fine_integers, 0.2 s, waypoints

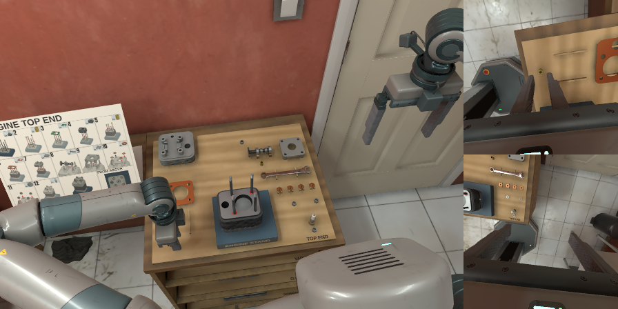R 454 -258 384, 0 0 -100, 0 -100 0, 128. L 404 300 72, 0 -1 -100, 100 0 0, 28. Base. Camera -5 151 1017, 59 -4 -81, -12 -99 -4
45358,-25788,38409,-31409,9,27,12800,40399,29979,7244,22211,22168,-77,2778,0,0,0

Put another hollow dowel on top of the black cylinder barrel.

45388,-25846,38382,-31409,10,43,12800,40262,30524,6808,22240,22183,-16,2778,0,-9,2
